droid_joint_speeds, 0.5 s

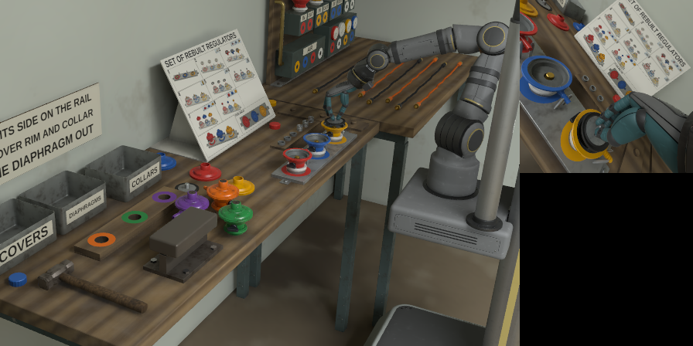R joints 117 34 112 128 -37 33 6, 429 -61 83, -1 0 -100, 99 14 -1, 3, tips 13 30 104, 20 45 106, 6 48 105. Torso joints 405. Base. Camera -238 1887 850, 38 -82 -42, -90 -44 4

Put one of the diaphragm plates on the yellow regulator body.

[-0.03, -0.03, -0.06, 0.04, -0.01, -0.07, 0.01, 1.00, 0.000, 0.000, 0.000, 0.000, 0.000, 0.000, 0.000, 0.000, 0.000, 0.000, 0.000, 0.000, 0.000]
